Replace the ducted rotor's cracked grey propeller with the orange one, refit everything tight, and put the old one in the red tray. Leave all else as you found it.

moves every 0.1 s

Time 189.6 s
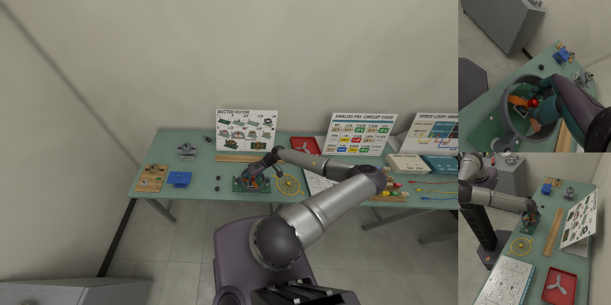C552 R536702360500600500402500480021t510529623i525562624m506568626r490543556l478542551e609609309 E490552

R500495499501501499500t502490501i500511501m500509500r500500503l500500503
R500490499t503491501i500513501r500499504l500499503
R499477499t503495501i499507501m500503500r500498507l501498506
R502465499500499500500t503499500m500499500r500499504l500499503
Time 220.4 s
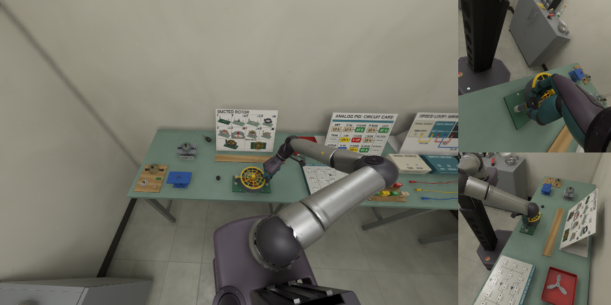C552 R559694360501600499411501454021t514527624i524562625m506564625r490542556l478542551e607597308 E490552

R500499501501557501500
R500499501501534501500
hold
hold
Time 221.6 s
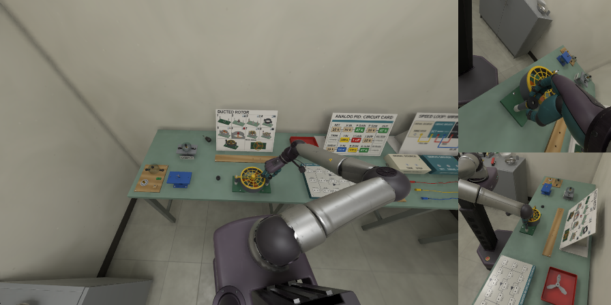C552 R559694360500600500407500464030t514523624i524567625m506569625r490542556l478542551e611599300 E490552

R499499500500428500500t501498500i500506500m500504500l500499503
R499499500500423499500i500503500r500499507l501498506
R500499500499420499500
R500499499499419499500r500500504l500500503
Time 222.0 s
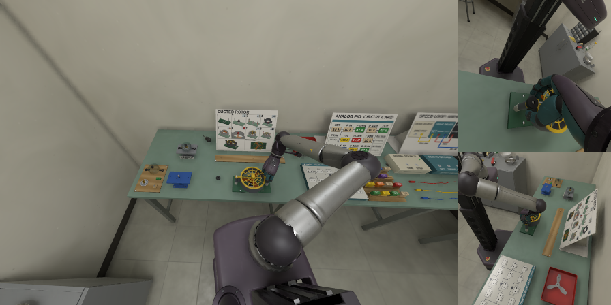C552 R559694360500600501462501407035t515522624i524572625m506572625r490540564l479539557e603601316 E490552

R500499499499419499500l500500502e467491539
R499498499499419499500r500500502
R499498500499419499500
R499499500500419499500e480481515
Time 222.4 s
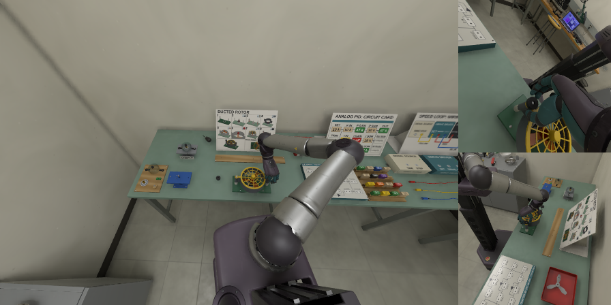C552 R560694360499600500545501411035t515522624i524572625m506572625r490540566l479539559e594597327 E490552

R499499500500419499500
R499499499500419499500
R499498499500419499500e495470493
R499499499500419499500
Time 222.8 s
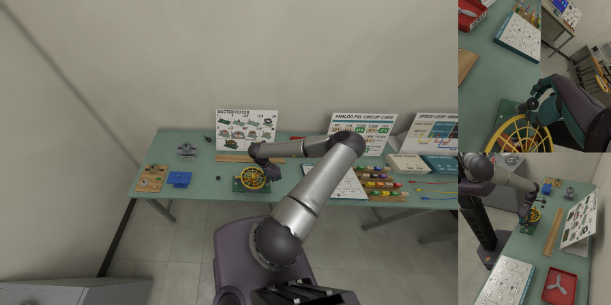C552 R560694360499600500597501476035t515522624i524572625m506572625r490540566l479539559e591589328 E490552

R499499499500420499500e508469477
R498499498500420499500
R498499498500420500500e517468460
R498499497500419500500
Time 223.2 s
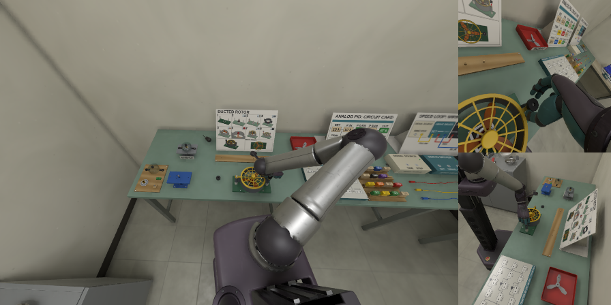C552 R560694361500600500587500549035t515522624i524572625m506572625r490540566l479539559e593579320 E490552

R498499496500419500500e522471445
R498499496500419500500e522475442
R498499495500419500500e522482442
R500499495500419500500
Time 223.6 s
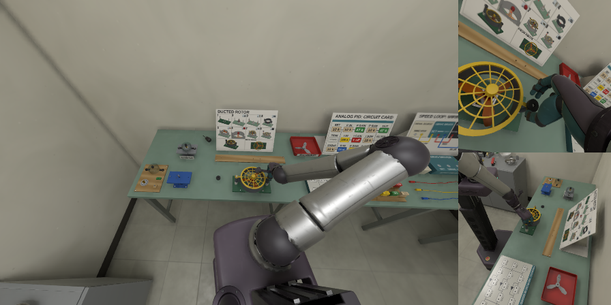C552 R559694362500600500510500600036t516521624i524572625m506572625r490540566l479539559e599571305 E490552

R501499495500419500500t499501500
R503500494500419500500
R504500495500419500500t499502500
R505500496500419500500t498503500e519534497
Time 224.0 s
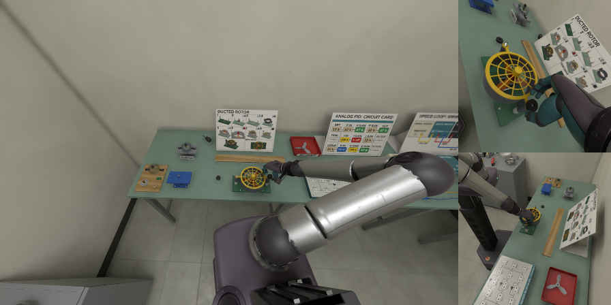C552 R558694361501600501430500572036t515521624i524572625m506572625r490540566l479539559e605573294 E490552

R505500496499420500500e512536515
R504500497499420500500e503534532
R502499498499420501500
R501499499499420501500t500499500
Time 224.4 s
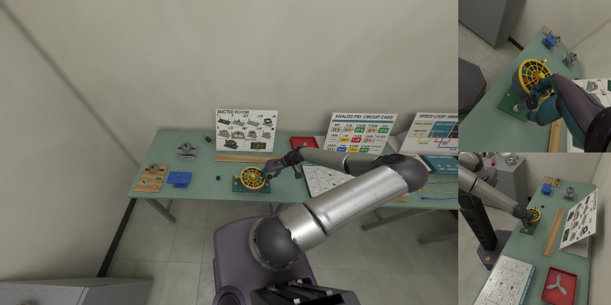C552 R559694361501600501400501505034t514523624i524572625m506572625r490540566l479539559e607583300 E490552

R501499499498420500500
R500499500498420500500
R500499500498419499500
R500499500498419499500
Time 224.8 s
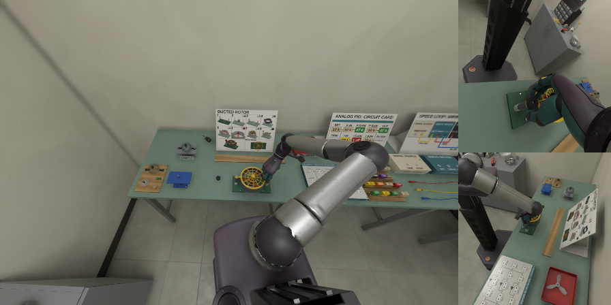C552 R559695360500600501439501421035t514522624i524572625m506572625r490540566l479539559e600589317 E490552

R500498499499419499500e463500543
R500498499499424499500
R499498499499444499500
R499498500499467499500
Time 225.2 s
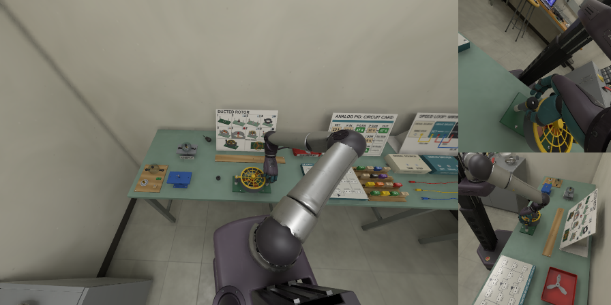C552 R560694360499600501509501400035t514522624i524572625m506572625r490540566l479539559e590588328 E490552

hold
hold
hold
hold
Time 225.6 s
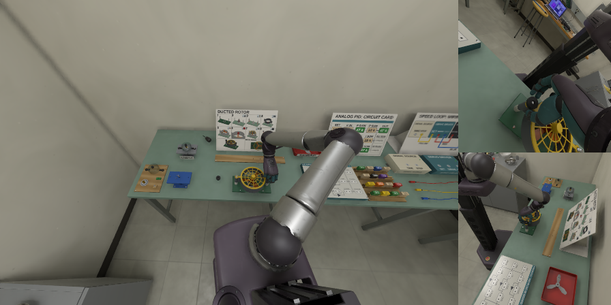C552 R559694360500600500517500401035t514522624i524572625m506572625r490540566l479539559e588588329 E490552

Rt501505500i500495500m500495500
hold
Rt500505500i500495500m500495500
Rt500505500i500495500m500495500
